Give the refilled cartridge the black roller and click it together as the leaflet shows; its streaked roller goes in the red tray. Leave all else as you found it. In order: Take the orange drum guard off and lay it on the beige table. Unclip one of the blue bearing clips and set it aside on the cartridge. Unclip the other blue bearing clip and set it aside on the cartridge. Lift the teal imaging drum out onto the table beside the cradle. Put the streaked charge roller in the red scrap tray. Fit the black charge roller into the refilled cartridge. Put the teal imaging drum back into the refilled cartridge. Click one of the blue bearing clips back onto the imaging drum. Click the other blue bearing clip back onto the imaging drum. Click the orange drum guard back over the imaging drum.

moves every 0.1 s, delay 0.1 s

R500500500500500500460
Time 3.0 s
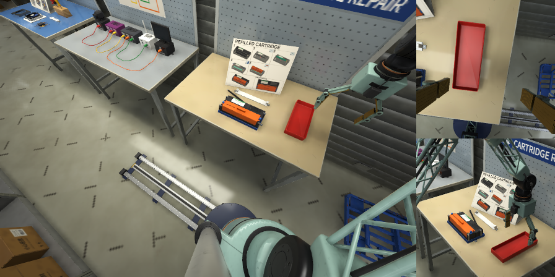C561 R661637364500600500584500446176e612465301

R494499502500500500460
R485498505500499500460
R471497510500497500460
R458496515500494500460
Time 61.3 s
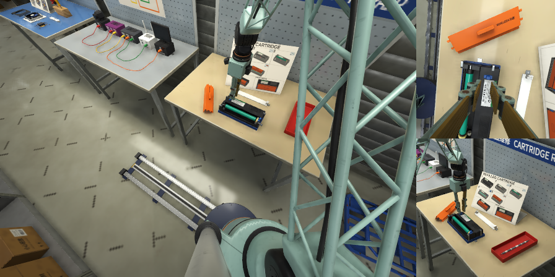C561 R541657422501600499554501584027e544486343

R495503506
hold
hold
hold
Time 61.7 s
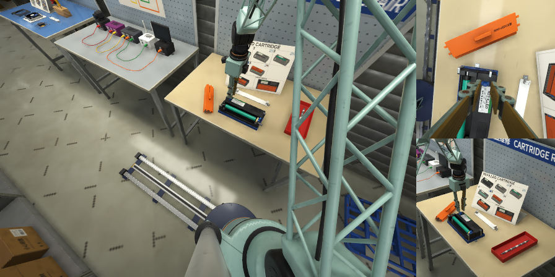C561 R538658425500600500554500584027e543488344

hold
hold
hold
R499500500
hold
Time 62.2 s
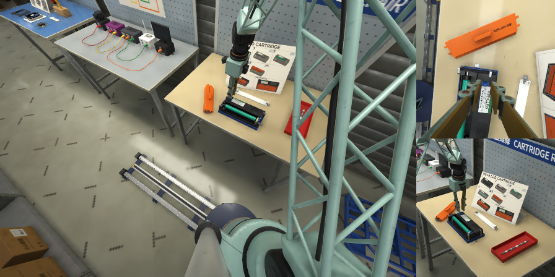C561 R538658425500600500554500584027e543488344

R499500500
hold
hold
R500508500
R500515500
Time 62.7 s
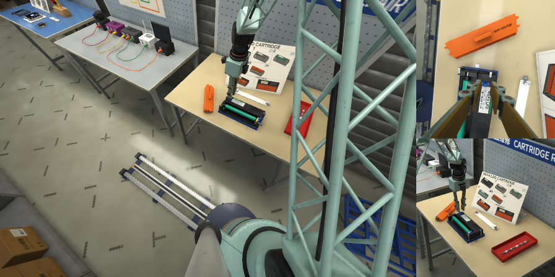C561 R538659426500600500554500584027e543488345

R500516500
R500510500
hold
R500502500
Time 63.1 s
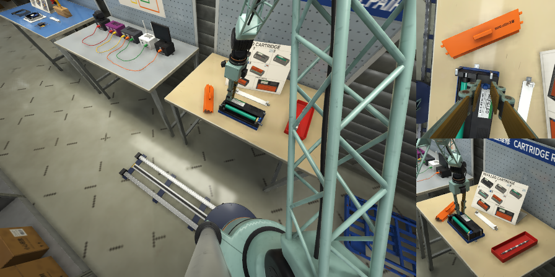C561 R538664425500600500554500584027e543491347

hold
hold
R500500500500500500473
hold
hold
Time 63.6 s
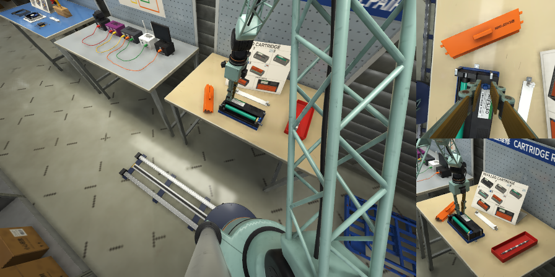C561 R538664425500600500554500584027e543491347

hold
hold
hold
hold
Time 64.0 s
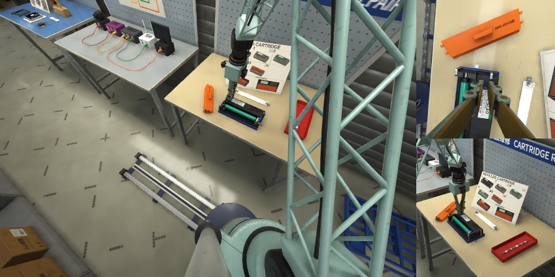C561 R538664425500600500554500584013e543491347

hold
R498493498
R494487495
R485487488
R477494482
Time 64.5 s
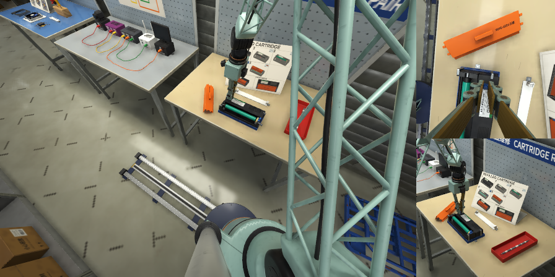C561 R536661424500600501554499584013e541488344

R476499480
R480500484
R487501490
R493502494
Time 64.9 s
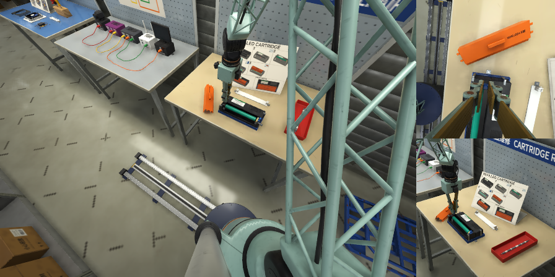C561 R527660417501600501554498584013e536485341

R497502498
hold
R500500500
hold
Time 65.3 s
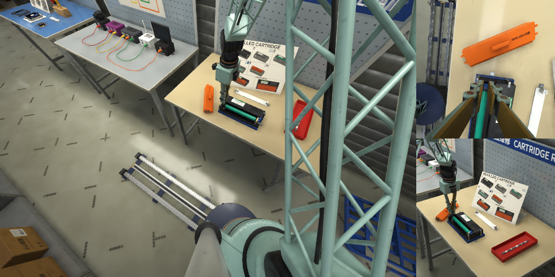C561 R525660416500600500554500584013e535485341

R500501500
R500505500
R500509500
R500511500
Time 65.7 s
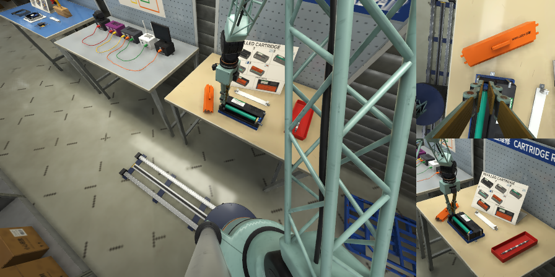C561 R525662416500600500554500584013e535485341

R500511500500501500500
R500511500
R500513499
hold
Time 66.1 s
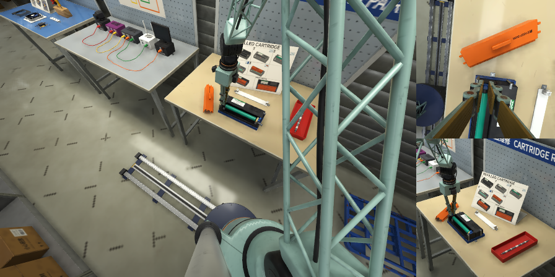C561 R525664416500600500554500584012e534487343

hold
R501507499
R501502499
R501500499
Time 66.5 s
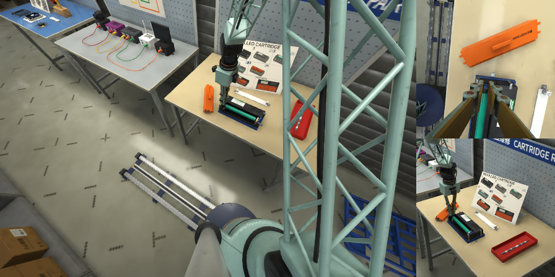C561 R525664416500600500554500584012e535487343

hold
R501499499
hold
hold
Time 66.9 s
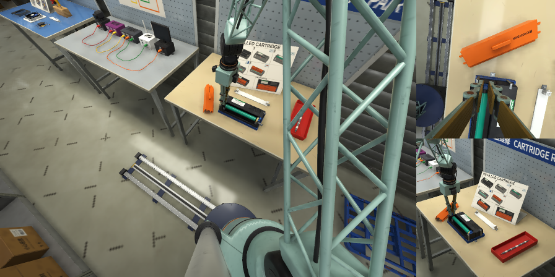C561 R525664416500600500554500584013e535487342

R500500500500500500500
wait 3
R500500500500500500514
hold
hold
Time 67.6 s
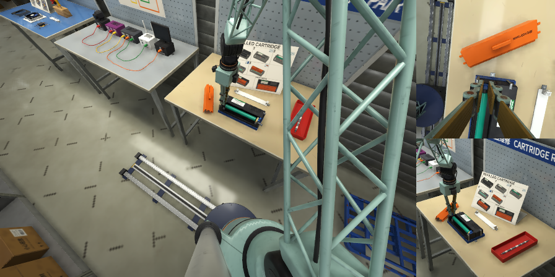C561 R525664416500600500554500584013e535487343

hold
hold
hold
R500497500
R500489499
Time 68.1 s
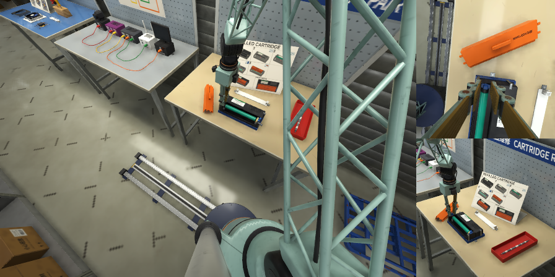C561 R525664416500600500554500584027e535487343

R499484500499502501500
R497484504498506502500
R495489510497512504500
R492494515496519507500
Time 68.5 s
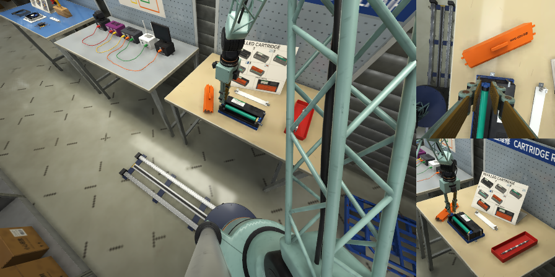C561 R525658416498600499557501582027e535484340

R490497519495524510500
R488499522494528512500
R487500523494530513500
R487502523495529513500
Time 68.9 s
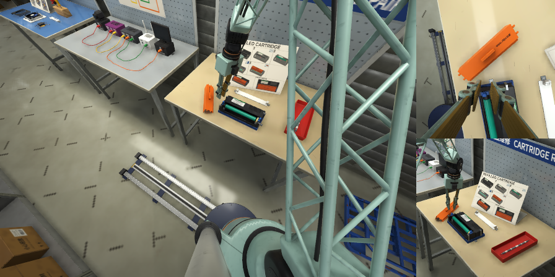C561 R520656424486599495581514558027e539489345

R488502522496528512500
R488503520496525511500
R488506517497522510500
R489509515498519509500
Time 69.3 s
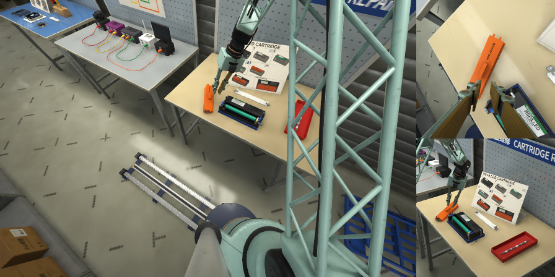C561 R515657433469595496593531520027e544495350

R490512512498515507500
R490514508499510505500
R491515504500506503500
R494511501
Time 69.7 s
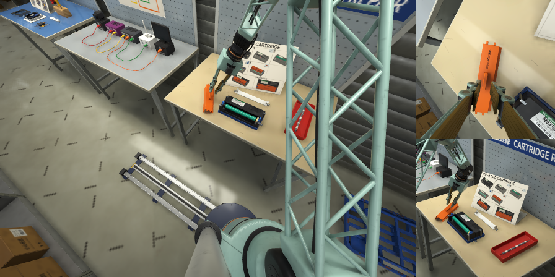C561 R510662438461592500592539497027e546501354

R497506500
R499502500501500501500
hold
hold
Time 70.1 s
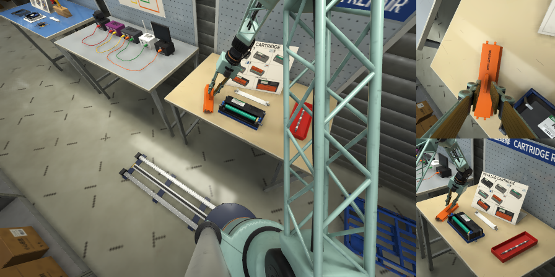C561 R509665438459591502591541496027e546502355

hold
R497506500
R495512500
R493517501
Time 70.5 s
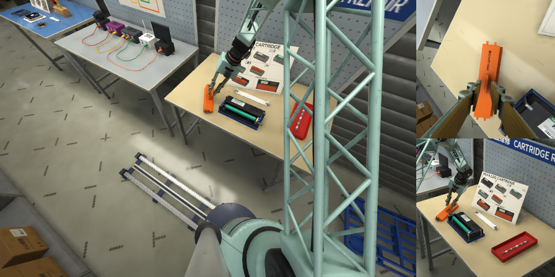C561 R508666438459591502591541496027e545503356

R493516501
R494513500
R497508500
R499504500
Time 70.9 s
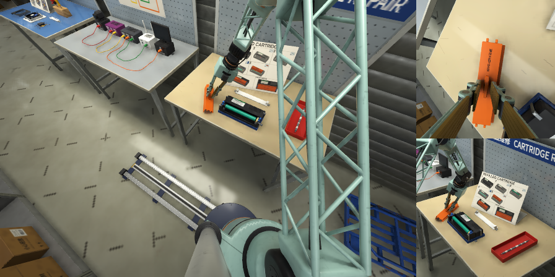C561 R505672439459591501591541496027e544507358

hold
hold
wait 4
R501500500
hold
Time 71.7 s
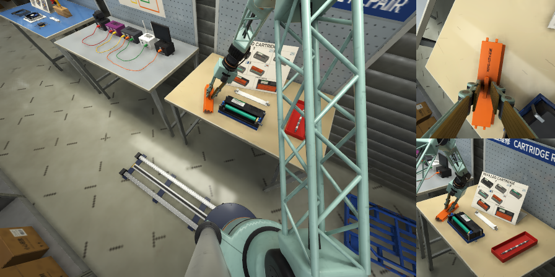C561 R505673439459591502591541496027e543508359

hold
hold
R500500500500499500473
hold
hold
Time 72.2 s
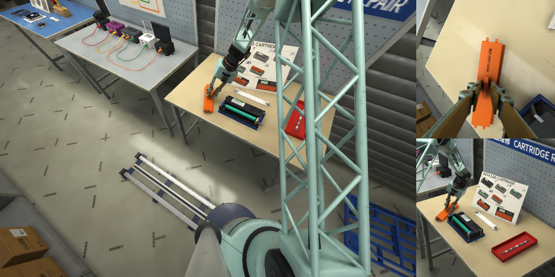C561 R505673439459591502591541496020e544508359

hold
hold
hold
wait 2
R500491500
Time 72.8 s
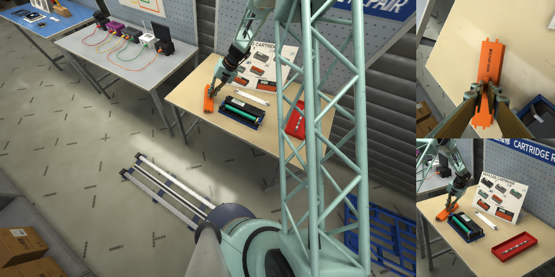C561 R505673439459591501591541496011e544508359

R500479500
R500464500
R501454500
R504450496500497498500
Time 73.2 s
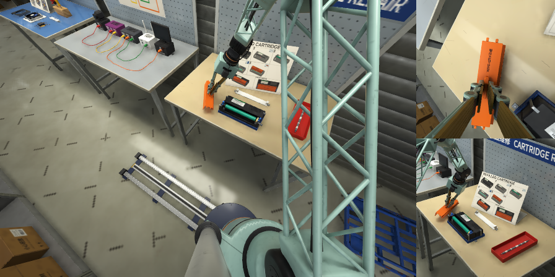C561 R505663438459591502591541496011e544502355

R510454491500493497500
R522466482501486494500
R534480472501478492500
R543491463502472489500
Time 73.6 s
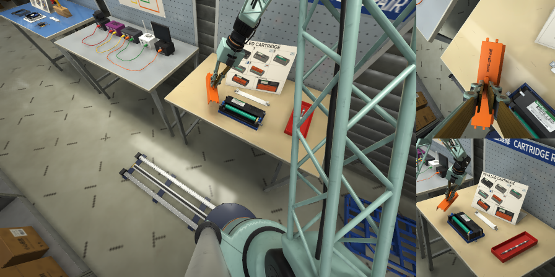C561 R512645433465594500593535511011e545489346

R548498459502469486500
R548501458502469485500
R547501460502470485500
R543500464502472486500
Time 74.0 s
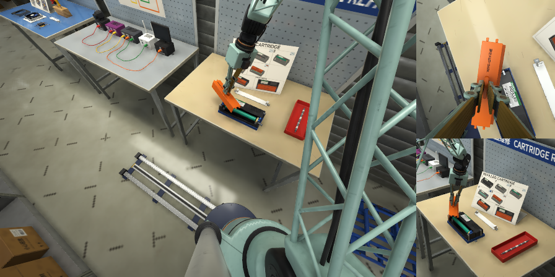C561 R532644416482598494583518552011e548480337

R538500468502475487500
R532503472501478488500
R527505477501482490500
R520510484500487492500
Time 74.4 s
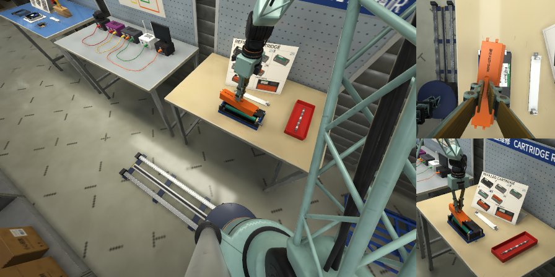C561 R548645402501600496560503580011e549471328

R513513489500492495500
R506513495499496497500
R502509498
R500504500
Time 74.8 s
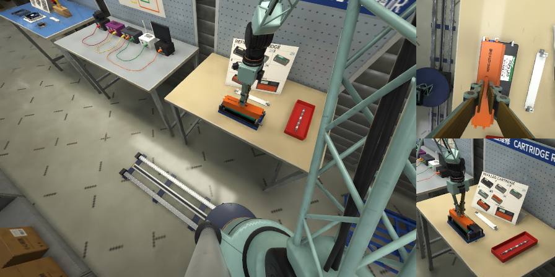C561 R552649399505600496554500584011e549472329

hold
hold
R500505500
R499509500
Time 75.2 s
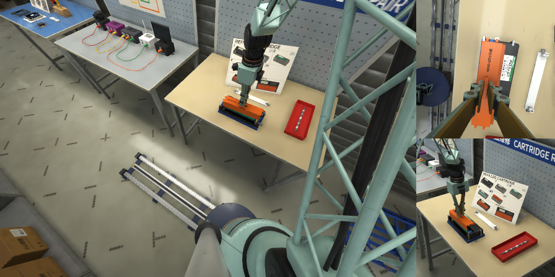C561 R552650399506600496554500584011e548472330

R498509502501500500500
R497506502
R498504501
R499505500501500502500
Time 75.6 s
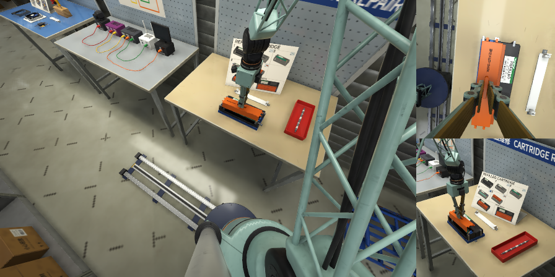C561 R551654399506600497554500584011e548475332

R501505500502500503500
R502507500503500504500
R501508499
R501509499501501501500
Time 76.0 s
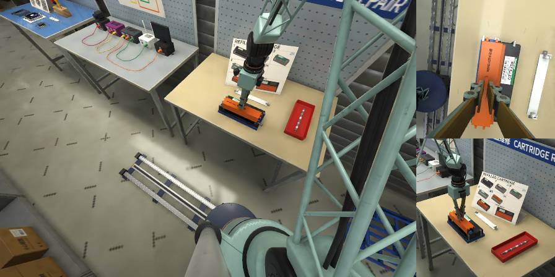C561 R552656399501600500553499585011e550475332

R500511499499500500500
R500511500
R500508500
hold
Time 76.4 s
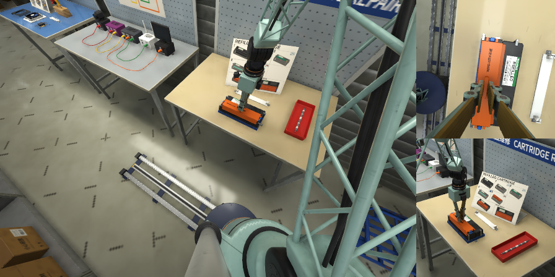C561 R552660399500600500553500585011e551477334

hold
R500499500500500500500
R500499500
hold
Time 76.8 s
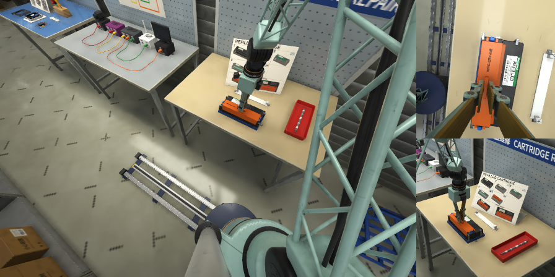C561 R552661399500600500553500585011e551477335

hold
R499500498
R499501498
R499505499
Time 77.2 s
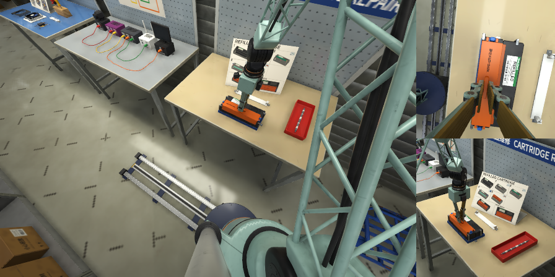C561 R552661398500600500553500585011e551477335

R500510500
R500513500
R499514499
R499514499
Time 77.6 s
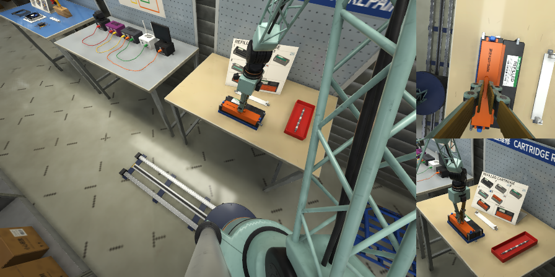C561 R552663399501600500553499584011e551478336

R499513499
R500507499
R500502499
R499499499
R499498500
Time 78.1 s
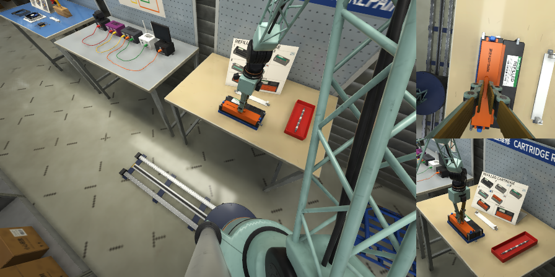C561 R552662398501600500553500584011e551478335

hold
hold
R500500500500500500500
hold
hold
hold
R500500500500500500521
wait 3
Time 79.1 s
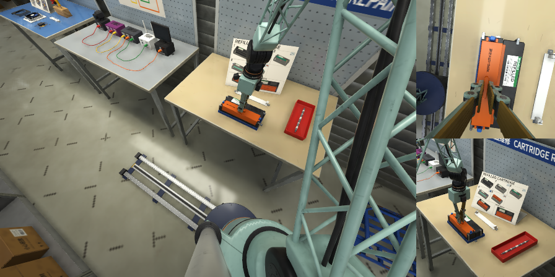C561 R552662399501600500553500585013e551478335

hold
hold
R500496500
R499486500
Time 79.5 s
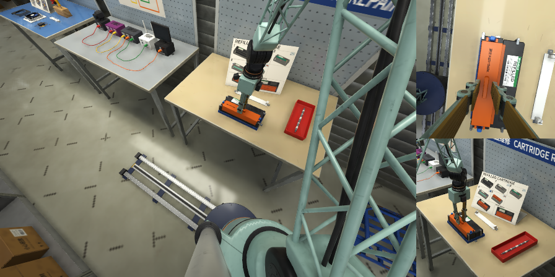C561 R552662398501600500553500584032e551478335

R499474499500500501500
R499462499
R500457500
R500457500
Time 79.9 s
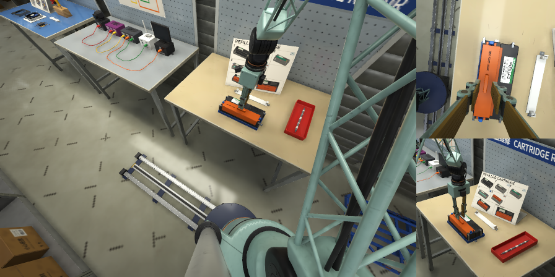C561 R552650398500600501553499585032e551472329

R500464501
R500471501
R500479501
R500486500
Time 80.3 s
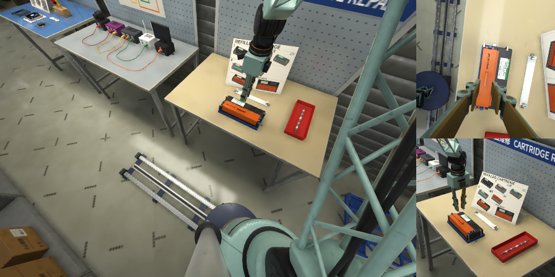C561 R552635398500600501553499585032e551463319

R500493500
R500497500
hold
hold
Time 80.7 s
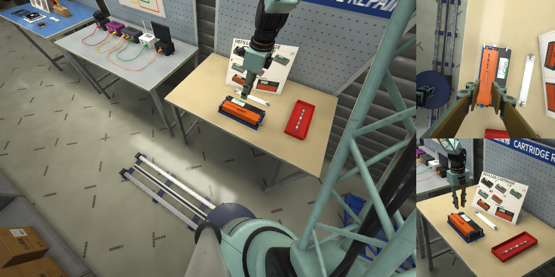C561 R552632398500600500553500585032e551462317

hold
hold
hold
hold
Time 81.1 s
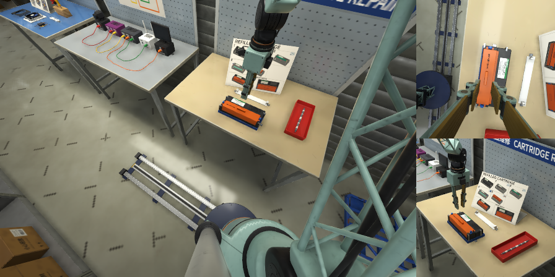C561 R552632398500600500553500584032e551462317

hold
hold
hold
hold
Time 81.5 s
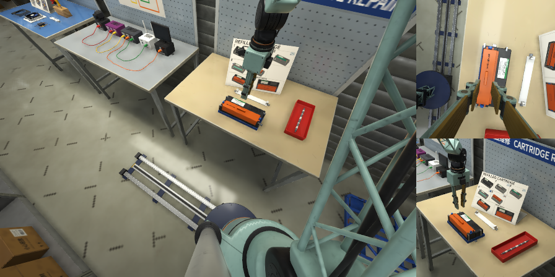C561 R552632398500600500553500584032e551462317

done
